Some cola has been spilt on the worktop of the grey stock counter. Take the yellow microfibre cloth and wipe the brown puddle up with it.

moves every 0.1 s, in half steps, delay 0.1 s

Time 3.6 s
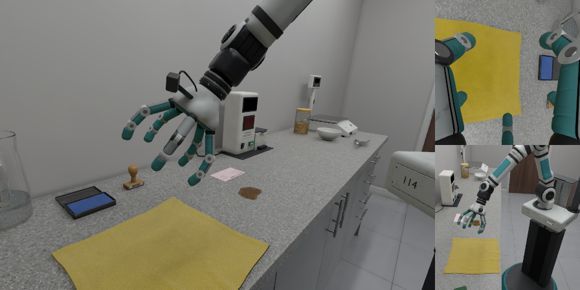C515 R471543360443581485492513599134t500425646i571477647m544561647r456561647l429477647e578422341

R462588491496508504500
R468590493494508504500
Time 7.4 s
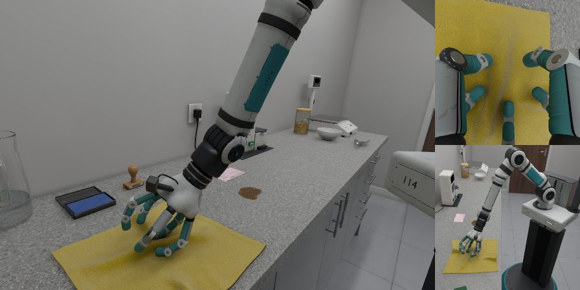C515 R464585359439578485500519598073t500456647i543486646m527538647r477535646l461485646e545445352

R506504502t500505500i496501500m497496500r500496501l502503501
R506504500t500505500i496501500m497496500r500496501l502503501
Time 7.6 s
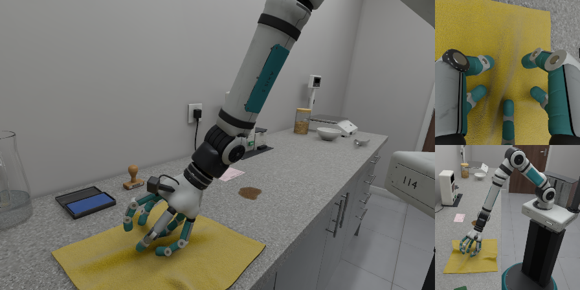C515 R464585359439578485500519598067t500459646i541487646m526535647r479533646l463486646e545445352

R506504500t500505500i496501500m497496500r500496500l502503500
R506504502t500505500i496501500m497496500r500496500l503503500
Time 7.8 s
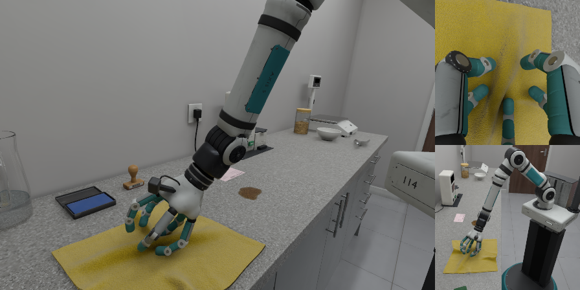C515 R465585359439578485500519598060t500462646i539487646m524533646r480530646l466487646e545445352

R508504502t500505500i496501500m497496500r500497500
R508504502t500505500i495502500m497496500r501496501l502503501
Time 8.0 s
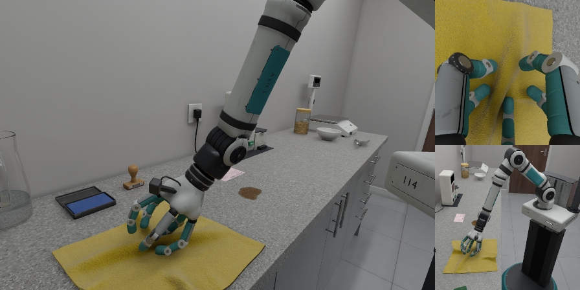C515 R465586359439578485500519598054t500465646i536488646m522531646r482528646l469488645e545445353

R506504500t500505500m497496500r500497501l501503501
R506504500t500505500i495502500m497496500r500497501l501503501
